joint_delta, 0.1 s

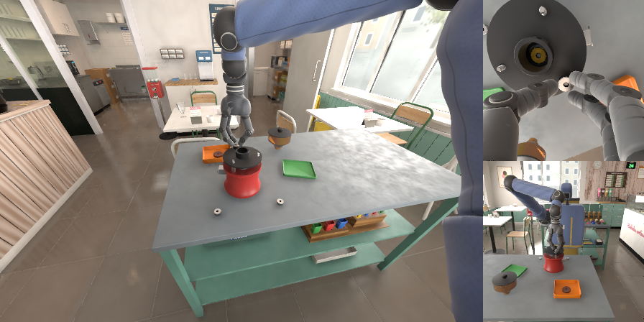R joints 133 23 -116 104 -73 36 108, 720 -65 1036, 0 0 -100, 51 86 0, 14, tips 0 -19 177, 15 17 178, -15 17 178. Torso joints 502. Camera 144 -14 1335, 82 -10 -57, -12 -99 0

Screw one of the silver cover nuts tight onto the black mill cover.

R516494475501525511265501t500500500i500500500m500500500
